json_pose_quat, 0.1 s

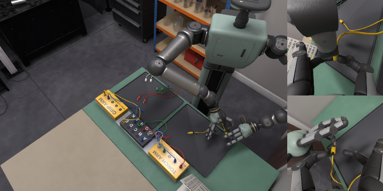R 494 71 109, 43 58 -69, 49 -79 -36, 35, tips 0 -27 129, 23 102 129, 0 26 131, -23 102 130. L 505 88 80, 38 -78 -49, -69 11 -71, 7, tips 0 14 127, 23 -85 143, 0 -10 129, -23 -78 145. Base. Camera 1177 -205 1271, -56 -18 -81, -29 96 -1
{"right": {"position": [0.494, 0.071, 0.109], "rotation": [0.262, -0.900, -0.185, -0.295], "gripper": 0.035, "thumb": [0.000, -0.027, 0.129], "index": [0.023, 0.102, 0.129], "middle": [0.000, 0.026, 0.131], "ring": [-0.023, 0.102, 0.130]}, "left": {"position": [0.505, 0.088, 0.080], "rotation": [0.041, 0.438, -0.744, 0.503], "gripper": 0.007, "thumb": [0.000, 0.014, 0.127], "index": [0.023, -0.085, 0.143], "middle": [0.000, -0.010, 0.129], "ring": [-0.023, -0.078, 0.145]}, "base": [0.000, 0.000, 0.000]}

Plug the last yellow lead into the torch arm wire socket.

{"right": {"position": [0.494, 0.073, 0.106], "rotation": [0.257, -0.901, -0.183, -0.297], "gripper": 0.034, "thumb": [0.000, -0.026, 0.129], "index": [0.023, 0.102, 0.130], "middle": [0.000, 0.024, 0.131]}, "left": {"gripper": 0.000, "thumb": [0.000, -0.001, 0.118], "index": [0.023, -0.089, 0.140], "middle": [0.000, 0.015, 0.111], "ring": [-0.023, -0.079, 0.145]}}
